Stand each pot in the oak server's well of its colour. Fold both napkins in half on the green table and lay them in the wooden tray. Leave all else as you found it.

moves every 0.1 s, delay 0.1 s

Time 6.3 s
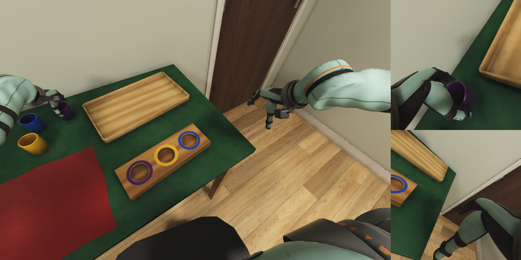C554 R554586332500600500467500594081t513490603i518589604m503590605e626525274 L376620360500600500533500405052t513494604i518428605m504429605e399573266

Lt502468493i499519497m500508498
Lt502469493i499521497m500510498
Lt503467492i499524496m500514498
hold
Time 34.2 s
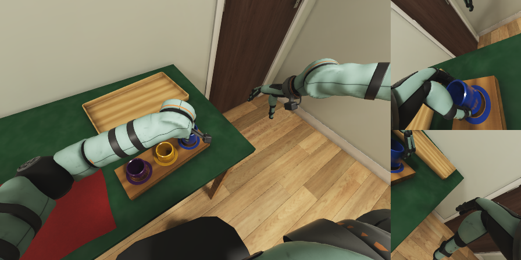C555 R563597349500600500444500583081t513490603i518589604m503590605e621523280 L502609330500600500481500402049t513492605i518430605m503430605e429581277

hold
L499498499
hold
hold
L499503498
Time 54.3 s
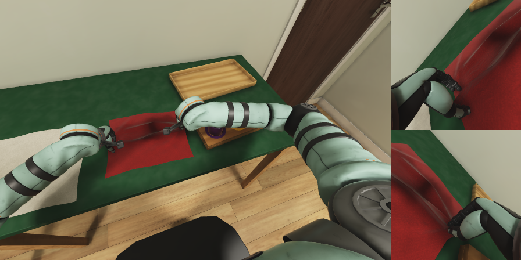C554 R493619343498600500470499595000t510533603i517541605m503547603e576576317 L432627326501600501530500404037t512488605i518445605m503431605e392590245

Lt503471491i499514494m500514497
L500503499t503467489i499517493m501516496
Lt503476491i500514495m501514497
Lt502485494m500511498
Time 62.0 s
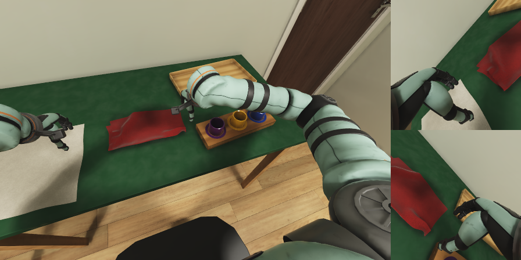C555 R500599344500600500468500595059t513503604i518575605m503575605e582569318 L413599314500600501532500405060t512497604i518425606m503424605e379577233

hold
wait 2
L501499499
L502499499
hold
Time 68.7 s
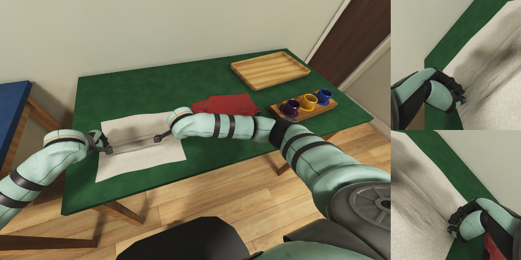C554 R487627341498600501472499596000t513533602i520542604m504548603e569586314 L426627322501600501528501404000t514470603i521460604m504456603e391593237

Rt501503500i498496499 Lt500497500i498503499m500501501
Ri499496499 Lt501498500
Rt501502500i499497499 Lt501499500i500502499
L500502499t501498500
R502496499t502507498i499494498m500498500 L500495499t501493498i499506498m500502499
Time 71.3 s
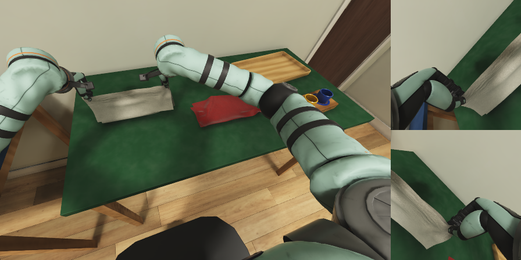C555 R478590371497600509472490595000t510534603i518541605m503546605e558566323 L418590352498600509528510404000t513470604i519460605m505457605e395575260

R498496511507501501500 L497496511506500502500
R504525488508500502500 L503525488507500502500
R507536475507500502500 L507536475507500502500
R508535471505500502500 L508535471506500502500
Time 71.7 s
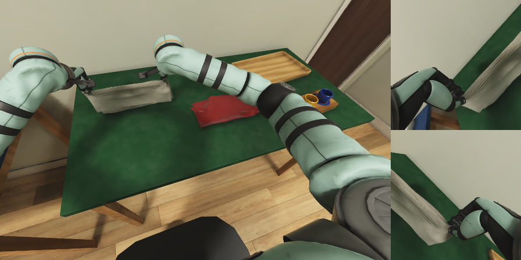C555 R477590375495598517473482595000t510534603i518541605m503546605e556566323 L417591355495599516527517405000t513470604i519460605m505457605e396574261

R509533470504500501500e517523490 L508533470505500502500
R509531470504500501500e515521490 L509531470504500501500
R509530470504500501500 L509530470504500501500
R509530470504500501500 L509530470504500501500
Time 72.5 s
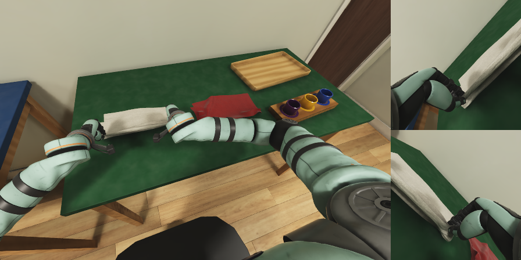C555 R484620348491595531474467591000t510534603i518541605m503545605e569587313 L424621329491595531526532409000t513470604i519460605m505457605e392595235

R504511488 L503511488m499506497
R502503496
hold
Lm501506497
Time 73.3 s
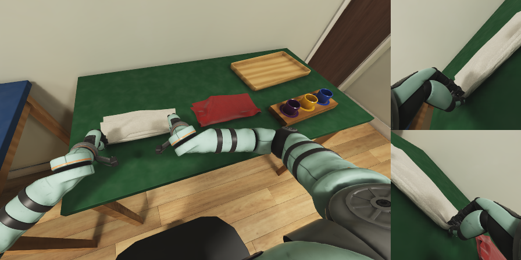C555 R485625344490594532474466590000t509534603i518541605m503546605e571592309 L425625325491594533526534410000t513470604i519460605m504457605e393599229

Rt503487501i500514501m500512500 Lt500509501i500483502m500489500
Rt503485501i499517500m500512500 Lt500511501i499482501m500487500
Rt501489501m500507500 Lm500490500
Ri500505499 Lt500504500i499495499
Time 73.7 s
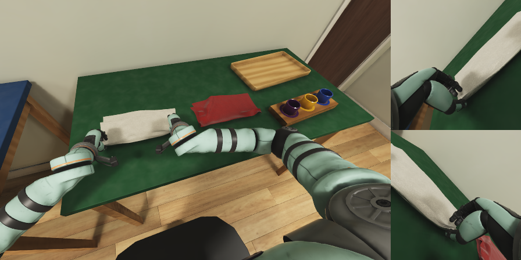C555 R486625344490594532474466590018t512524604i518553606m503556605e571592309 L425625325490594533526534410017t513476604i518446606m504447605e393598229

Rt500499500 Lm500498500
R501497498 L501497498
R502488492497499499500e501495504 L503488492497499499500
R505476486493499497500t500497500i500503500m500503500e501493505 L504477486493499498500t500503500i500497500m500497500
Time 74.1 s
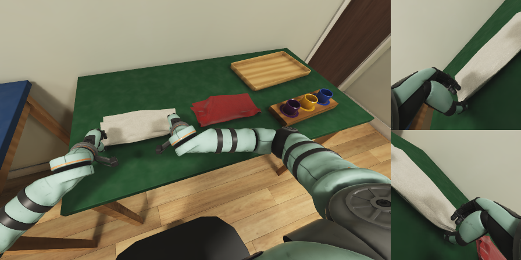C555 R486624344490594532474467591026t513520604i518558605m503559605e571592309 L426624325491594532526533410026t513480604i517441605m504441605e393598228

R511466484489498496500t500491500i500509500m500509500e503491505 L501467481489499497500t500508500i500492500m500492500
R517461486487498496500e507487507 L496461478487498496500t500508500i500492500m500492500
R524461495486498496500e513480510 L485461480486498496500t500506500
R529465505487498496500e519474511 L475464483486498496500
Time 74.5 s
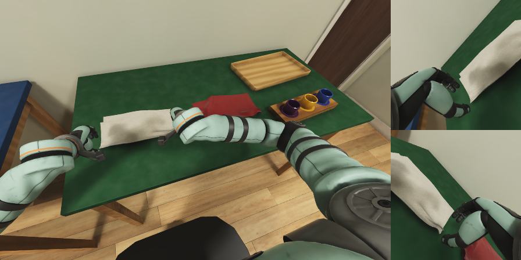C554 R490612338494598518470481594039t513514604i518565605m503566605e574588312 L426612317494598519529520406038t513486604i517435605m504435605e390595231

R527472508489499496500e519474508 L474470487488498496500
R522479507491500497500e514479505 L480477491491499497500
R512487504495500498500 L489486494495499499500
R504495500
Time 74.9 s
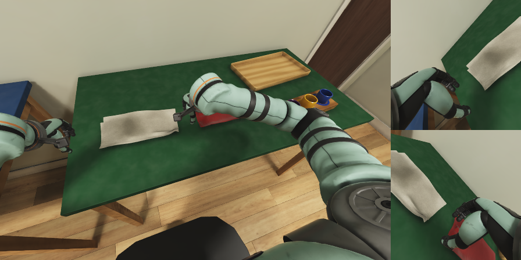C554 R502600340499600500468499595044t513511604i518567605m503568605e581577315 L415600311500600501532501405043t512489604i517433605m504433605e383584231

hold
hold
R493506501 L506507506500501500500
R484515502501501500500 L512516514500502500500
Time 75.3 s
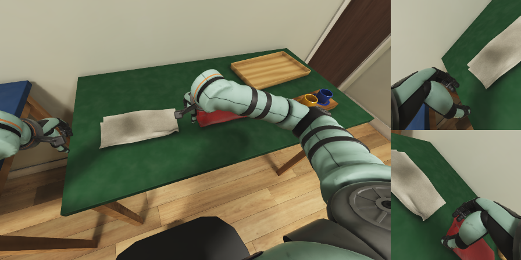C555 R502599340500600500468500595044t513511604i518567605m503568605e582576315 L415599310500600500533500405043t512489604i517433605m504433605e382583232

R476523503501502500500 L516523521501502500500
R472527503501503501500 L518527525502503500500
R472529503501503501500 L519529526501503501500
R474530502501503501500 L519530523501503501500
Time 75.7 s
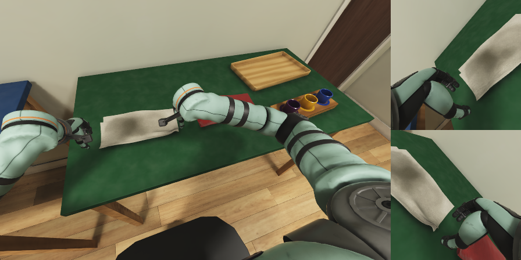C555 R491611342500600500471499596044t513511604i518567605m503568605e573583315 L422611321500600500529500404043t512489604i517433605m504433605e389590237

R482531501 L514531515
R490530500501501500500 L508530508
R497523499 L503523502
R500515499 L501514500
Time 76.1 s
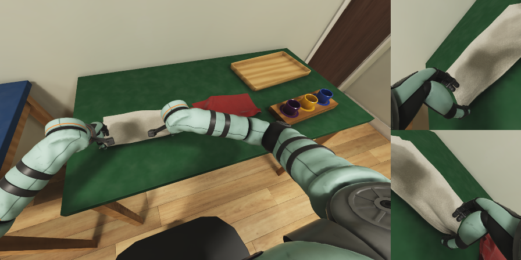C555 R484624343500600501474499596044t513511604i518567605m503568605e565589312 L427625327499600501527501404043t513489604i517433605m504433605e396595241

R501507499 L501506499
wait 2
Lm500499501
Rt500503500i500497500m500498500 Lt501497500i500503500m500502500
Rt500509500i500492500m500492500 Lt501491500i500508500m500508500
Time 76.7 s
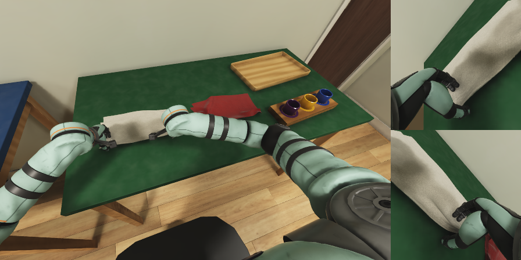C554 R484627343500600502474498596044t513511604i518567605m503568605e565591311 L427627327499600501527502404043t512488604i517433605m503433605e397597240

Rt500512500i500488500m500489500 L500501499t501488500i500512500m500512500
R500501500t500512500i500489500m500489500 Lt501488500i500512500m500511500
Rt500511500i500490500m500489500 L500502500t500488500i500510500m500510500
R500502501t501511499i500496500m500496500 L500503501t500488499i500505500m500505500
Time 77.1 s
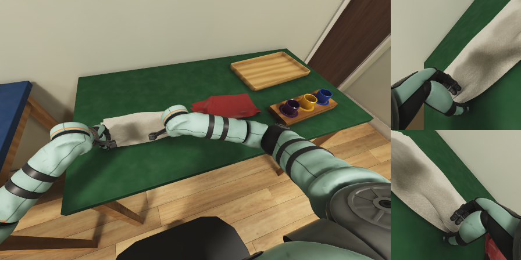C554 R483627343500600501474498596026t512517605i518555605m503557605e564591312 L427627328499600501527502404026t512483605i517444605m503444605e396597241

R501503501t501507499i500496500m500495500 Lt500493499i500504500m500504500
Rt501509499 L499504501t501492499
Lt501492498i500504499
Lt502481494i500511496m500505498
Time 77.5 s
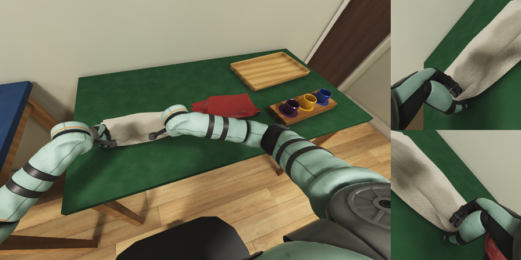C554 R483627344500600501473499596020t512519605i518551605m503551605e564591312 L427627328499600501527502404017t512479605i517448606m503449605e396597242

R500503502501500500500t501511498i500496499m500498500 Lt503472489i499517493m500508496
Rt502522494i499490496m501495498 Lt503478491i499513494m500506497
R501503501t503531489i499485494m501492497 L499501499500500500500t502485494i500509496m500503499
Rt503526491i499490496m500494497 L499501500t502487495i501507497m500501500
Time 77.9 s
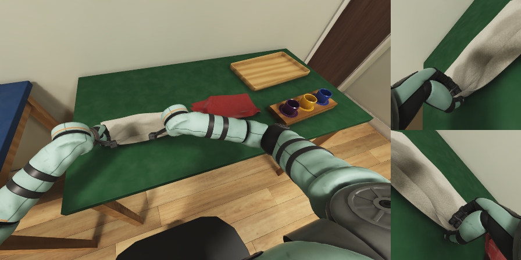C554 R483627344500600501473499596008t513526604i517544603m504548604e564591312 L427628328499600502527502404000t512468602i516455603m503454602e396597241

Rt502512495i500495498m500497499 Lt502489496i500507498
Rt501508498i500497500m500499500 Lt501493498i500504499m500500501
Rt501506498i500498500 Lt501495499i500503500
Rt500504500i500500501m500500501 Lt500497500i500501500m500499501
Rt500502500i500501501 Lt500499500
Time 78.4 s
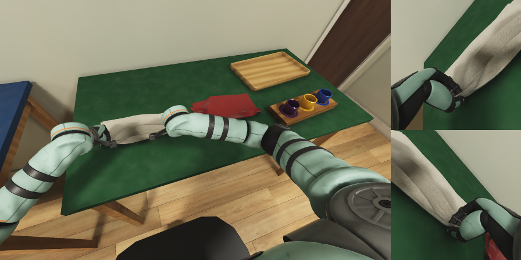C554 R484627344499600502473498596001t513531603i518543603m504546604e564591312 L427627328500600502527502404001t513468603i517455604m503454604e396597241

Rt500501500i500502501 Lt500500501i500500501
Rt500502500i500501501 Lt500499500
R500495500t501507498i500498500m500498500 L500495499t501494498i500503499m500501500
R500486500t502513496i499494498m500496499 L500487499t501487495i500507497m500503499
R501480500t502515494i499491496m500495498 L500481500t502486495i499508496m500504499
R502480498t502515494m500495498e500491506 L501480499
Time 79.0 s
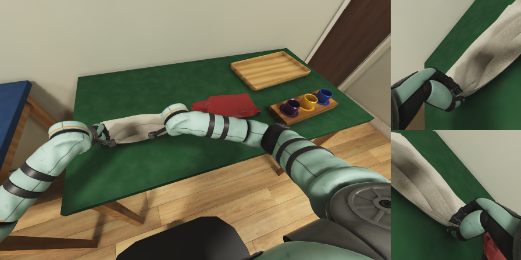C554 R484626343500600502473498596000t513531604i518543604m504545605e564590312 L427626327499600501527502404001t513468603i518456604m503454604e396596241

R501485498 L502485498
Lt502486495i500509497
R500498499i500490496 Lm501504498
Li500510496
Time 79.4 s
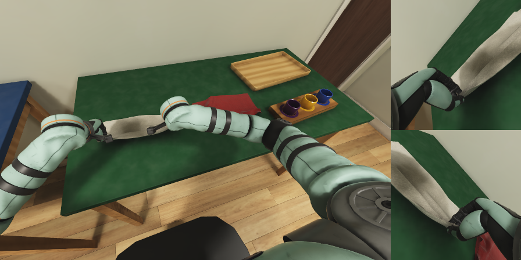C554 R484619343499600502474498596000t513532604i517544604m503544605e564588313 L427620327499600502527502404000t513467603i517455604m503454604e396595242

Lt502485494m500505498
Rt501515494m500495498
Li499510496
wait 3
R498488507502499501500t502516494 L497487507502499501500
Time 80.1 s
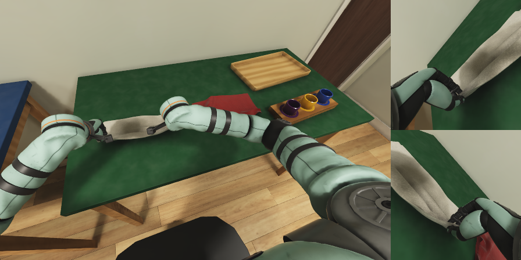C555 R484619343500600502473498596000t513532604i519543605m503544605e564588313 L427620327499600501527502404000t513468604i517455605m503455604e396595242

R495475516504499502500 L494474516505499501500
R492466523506499502500 L493465523506499502500
R491461527507498502500 L492460527507498502500
R491459528507498502500i497490496 L491458527508498502500
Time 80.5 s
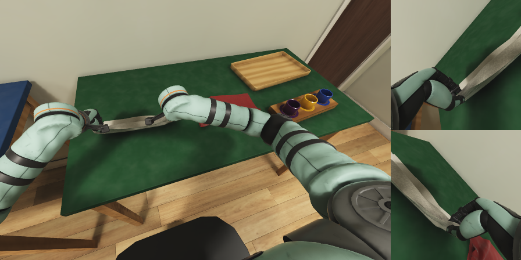C555 R482611350498600507472493596000t513532604i519543605m503544605e563583316 L425611334498600507528507404000t513468604i517455605m503455604e396591247

R491458528507498502500 L491457525508498503500
R491457527508498502500m501495498 L492457522507498503500
R493458526508498503500i500489495 L493458519507498502500
R494464521507499502500t503516494e494479508 L495464515506499502500
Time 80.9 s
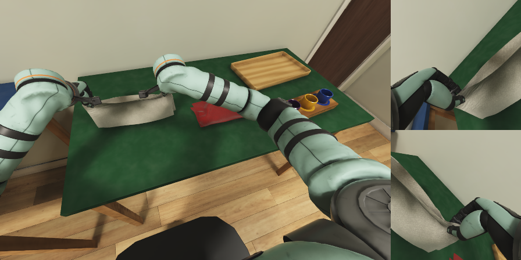C555 R477593363494598517470482594000t512532604i516543605m503544605e558574321 L420593346494598518530519407000t513468604i517455605m503455604e396583256

R496472516505499502500 L497473511505499502500
R498484508m501494497 L498484505
Ri499489495
R500498499501500500500
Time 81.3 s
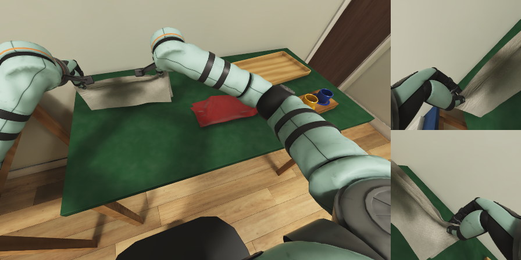C555 R475581370491597524469475592000t512532604i517543605m503544605e556567323 L419581351492597524531525408000t513468604i517455605m503455604e397578261

Rm500494497
hold
hold
hold
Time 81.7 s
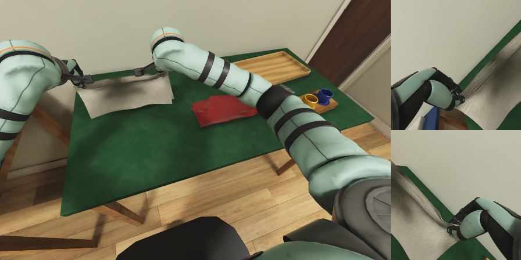C555 R475581370491597525468474591000t512532604i516543605m504544605e556567323 L418581351491597524531526409000t513468604i517455605m503455604e397578261

hold
hold
B500497500
B501491500
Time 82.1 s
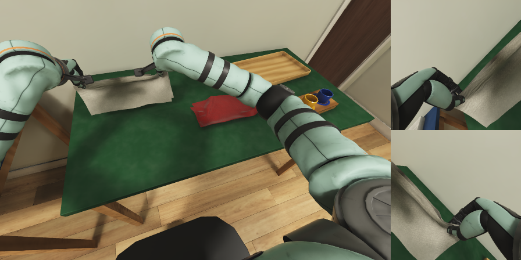C555 R475581370491597525468474591000t512532604i516543605m504544605e556567323 L418581351491597524531526409000t513468604i517455605m503455604e397578260

B503484500
B504477500
B504470500
B505463500
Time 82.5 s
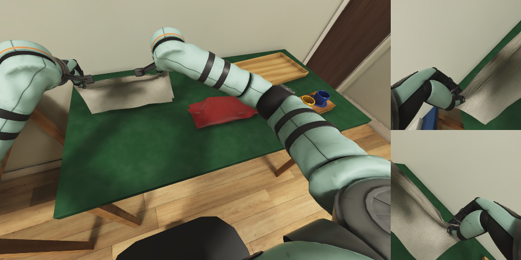C554 R475581371492597525468474591000t512532604i516543605m504544605e557567324 L419581351492597524531526409000t513468604i517455605m503455604e398578261

B506457500
B507452500
B508447500
B508443500
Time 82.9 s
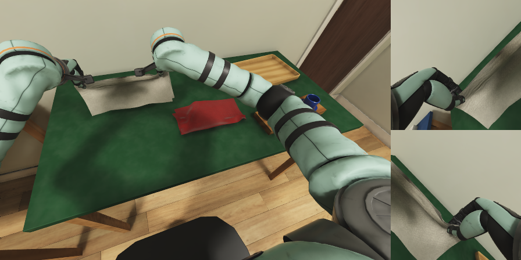C554 R475581371492597525468474591000t512532604i516543605m504544605e557567323 L419581351492597524531526409000t513468604i517455605m503455604e398578261

B508439500
B509435499
B510433499
B510431500
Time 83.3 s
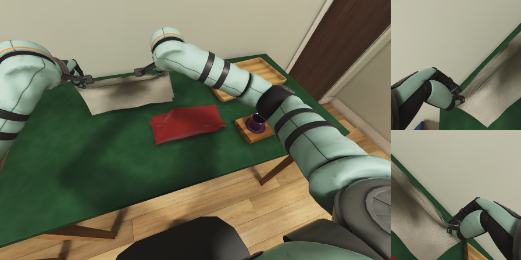C555 R475581370492597525468474591000t512532604i516543605m504544605e557567323 L419581351492597524531526409000t513468604i517455605m503455604e398578261

B510430500
B510430500
B510430500
B510431500
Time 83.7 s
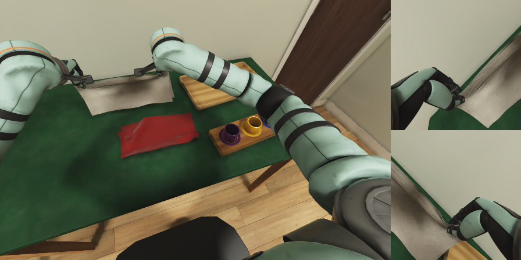C555 R475581370491597525468474591000t512532604i516543605m504544605e556567323 L418581351491597524531526409000t513468604i517455605m503455604e397578260

B510432499
B509434499
B509438500
B508442500
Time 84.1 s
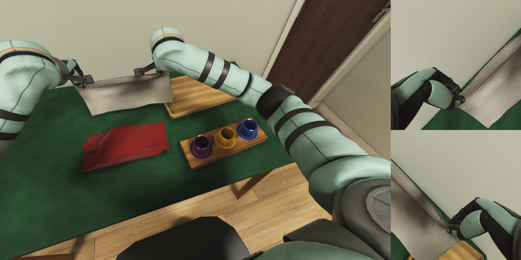C555 R475581370491597525468474591000t512532604i516543605m504544605e556567323 L418581351491597524531526409000t513468604i517455605m503455604e397578260

R499498498 B508446500
B507451500
B506457500
B505462500
